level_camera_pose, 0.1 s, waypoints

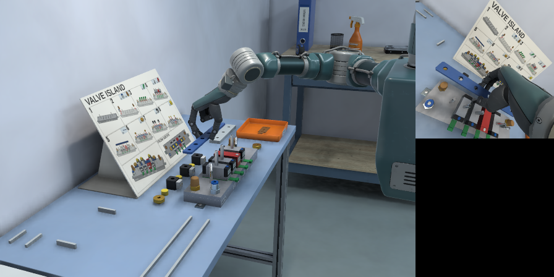R -11 406 1152, -2 100 0, -93 -2 36, 21, tips 15 29 124, 23 65 125, 6 65 125, -10 42 56, -22 42 51. Base. Camera 556, 0 34 94, 100 1 0
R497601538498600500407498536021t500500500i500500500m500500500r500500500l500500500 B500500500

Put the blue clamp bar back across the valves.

R510605548499600500406499535007t501516495i499492498m500492497 B500500499
